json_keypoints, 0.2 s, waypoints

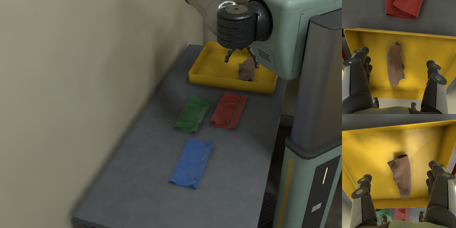R 598 -245 135, 1 1 -100, -74 -67 -1, 126, tips 0 -74 145, 23 73 147, 0 72 147, -23 73 147. L 464 -98 134, 0 0 -100, 74 68 0, 126, tips 0 75 145, 23 -73 147, 0 -73 147, -23 -73 147. Base. Camera -742 836 998, 72 -32 -61, -46 -89 -7
{"right": {"points": [597.3, -245.7, 255.4, 652.3, -195.8, 136.2, 544.4, -294.2, 134.6], "thumb": [0.0, -74.3, 145.3], "index": [23.0, 72.6, 146.9], "middle": [0.0, 72.5, 147.0], "ring": [-23.0, 73.4, 146.7]}, "left": {"points": [463.4, -97.2, 253.6, 517.5, -48.2, 133.5, 409.9, -147.0, 133.6], "thumb": [0.0, 74.9, 145.0], "index": [23.0, -73.1, 146.8], "middle": [0.0, -72.6, 146.6], "ring": [-23.0, -72.6, 146.7]}, "base": [0.0, 0.0, 0.000]}

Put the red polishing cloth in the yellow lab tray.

{"right": {"points": [586.4, -233.1, 255.6, 636.5, -187.6, 136.3, 538.4, -277.1, 134.9], "thumb": [0.0, -64.1, 145.3], "index": [23.0, 63.5, 146.9], "middle": [0.0, 63.2, 147.0], "ring": [-23.0, 63.2, 146.7]}, "left": {"points": [452.9, -84.5, 254.0, 502.2, -40.0, 133.9, 404.2, -129.9, 134.0], "thumb": [0.0, 65.2, 145.0], "index": [23.0, -63.4, 146.8], "middle": [0.0, -62.8, 146.6], "ring": [-23.0, -63.4, 146.7]}, "base": [-0.1, 0.1, 0.000]}
